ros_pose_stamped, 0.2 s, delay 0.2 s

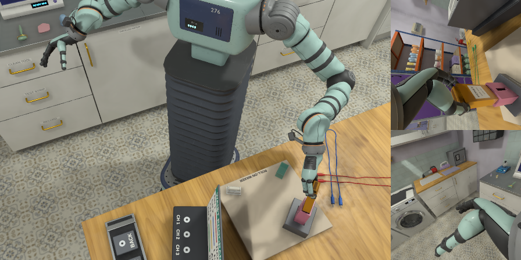R 403 -388 1259, 81 10 -58, -8 -96 -28, 81, tips 13 -10 103, 18 89 104, 3 90 105. L 407 501 1099, 8 49 -87, -100 6 -6, 42, tips 13 -10 105, 18 -64 105, 3 -65 105. Base. Camera 986 329 2040, -55 -21 -81, -38 92 2
right_pose: {position: {x: 0.4034, y: -0.3878, z: 1.2589}, orientation: {x: -0.884, y: 0.101, z: -0.444, w: 0.108}}
right_gripper: {position: 0.0806}
right_thumb: {thumb_x: 0.0126, thumb_y: -0.0103, thumb_z: 0.1033}
right_index: {index_x: 0.0178, index_y: 0.0890, index_z: 0.1043}
right_middle: {middle_x: 0.0034, middle_y: 0.0896, middle_z: 0.1053}
left_pose: {position: {x: 0.4071, y: 0.5007, z: 1.0990}, orientation: {x: -0.670, y: 0.697, z: 0.152, w: 0.204}}
left_gripper: {position: 0.0422}
left_thumb: {thumb_x: 0.0128, thumb_y: -0.0097, thumb_z: 0.1046}
left_index: {index_x: 0.0179, index_y: -0.0640, index_z: 0.1051}
left_middle: {middle_x: 0.0030, middle_y: -0.0650, middle_z: 0.1051}
base: {forward: 0.0000, left: 0.0000, turn_left: 0.000}

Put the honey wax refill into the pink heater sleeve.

left_pose: {position: {x: 0.4152, y: 0.5100, z: 1.0852}, orientation: {x: -0.673, y: 0.708, z: 0.143, w: 0.158}}
left_gripper: {position: 0.0277}
left_thumb: {thumb_x: 0.0142, thumb_y: -0.0380, thumb_z: 0.0984}
left_index: {index_x: 0.0173, index_y: -0.0455, index_z: 0.1003}
left_middle: {middle_x: 0.0033, middle_y: -0.0544, middle_z: 0.1022}
